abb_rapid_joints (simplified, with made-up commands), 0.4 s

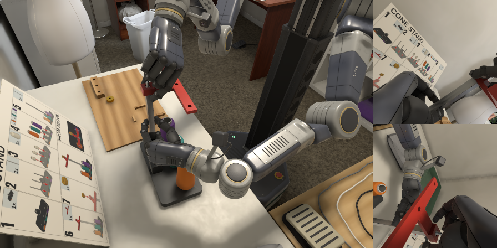R joints -30 66 9 69 4 -87 -66, 637 66 331, 57 -15 -81, 23 97 -2, 25, tips 16 19 124, 15 74 126, 7 44 70, -10 41 62, -21 39 57. L joints 27 55 -54 39 136 -64 -9, 643 68 230, -25 -97 0, -97 25 0, 1, tips 16 -36 124, 16 -58 125, 7 -45 63, -10 -43 56, -22 -42 51. Torso joints 608. Base. Camera 843 442 663, -44 -53 -72, -79 61 3
T_ROB_R: MoveAbsJ [-29.7,66.0,8.9,69.0,3.6,-87.2,-65.7], v10, fine, tool0;
T_ROB_R: g_MoveTo 24.9;
T_ROB_R: Set_thumb [15.6,19.1,124.4];
T_ROB_R: Set_index [15.2,73.9,125.6];
T_ROB_R: Set_middle [6.6,44.0,70.1];
T_ROB_R: Set_ring [-9.9,40.9,61.9];
T_ROB_R: Set_little [-21.3,39.3,56.7];
T_ROB_L: MoveAbsJ [26.5,54.9,-53.5,38.9,135.5,-63.9,-9.0], v10, fine, tool0;
T_ROB_L: g_MoveTo 0.8;
T_ROB_L: Set_thumb [16.0,-36.0,124.3];
T_ROB_L: Set_index [15.9,-58.4,125.1];
T_ROB_L: Set_middle [6.6,-45.2,63.0];
T_ROB_L: Set_ring [-9.9,-42.8,55.8];
T_ROB_L: Set_little [-21.8,-41.9,50.8];
Set_torso [608.2];
Set_base [0.0,0.0,0.0];

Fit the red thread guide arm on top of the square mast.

T_ROB_R: MoveAbsJ [-29.6,69.7,8.3,68.1,3.3,-90.0,-64.8], v80, fine, tool0;
T_ROB_R: g_MoveTo 25.3;
T_ROB_R: Set_thumb [16.1,18.0,124.4];
T_ROB_R: Set_index [15.3,74.7,125.6];
T_ROB_R: Set_middle [6.6,44.0,74.1];
T_ROB_R: Set_ring [-9.9,41.1,64.7];
T_ROB_R: Set_little [-21.3,39.3,58.7];
T_ROB_L: MoveAbsJ [26.4,54.8,-53.5,38.4,135.3,-64.0,-9.3], v10, fine, tool0;
T_ROB_L: g_MoveTo 0.0;
T_ROB_L: Set_thumb [13.3,-65.2,111.2];
T_ROB_L: Set_index [21.8,-28.6,110.0];
T_ROB_L: Set_middle [6.5,-44.7,63.2];
T_ROB_L: Set_ring [-10.2,-42.2,56.1];
T_ROB_L: Set_little [-21.4,-41.9,50.7];
Set_base [-0.1,-0.1,0.0];
